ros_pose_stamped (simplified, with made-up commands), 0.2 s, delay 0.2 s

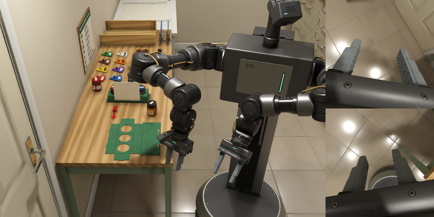R 570 -254 211, 24 -9 -97, -34 -94 0, 40. L 564 -61 216, 63 -23 -74, -35 -94 0, 60. Base. Camera 1439 38 1141, -76 -29 -59, -35 94 -1
right_pose: {position: {x: 0.5699, y: -0.2543, z: 0.2106}, orientation: {x: 0.977, y: -0.171, z: 0.129, w: 0.022}}
right_gripper: {position: 0.0401}
left_pose: {position: {x: 0.5639, y: -0.0610, z: 0.2164}, orientation: {x: 0.919, y: -0.165, z: 0.353, w: 0.063}}
left_gripper: {position: 0.0604}
base: {forward: 0.0000, left: 0.0000, turn_left: 0.000}

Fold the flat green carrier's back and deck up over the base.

right_pose: {position: {x: 0.5694, y: -0.2549, z: 0.2113}, orientation: {x: 0.976, y: -0.175, z: 0.128, w: 0.023}}
left_pose: {position: {x: 0.5634, y: -0.0616, z: 0.2171}, orientation: {x: 0.919, y: -0.165, z: 0.353, w: 0.063}}
base: {forward: 0.0001, left: 0.0000, turn_left: -0.251}
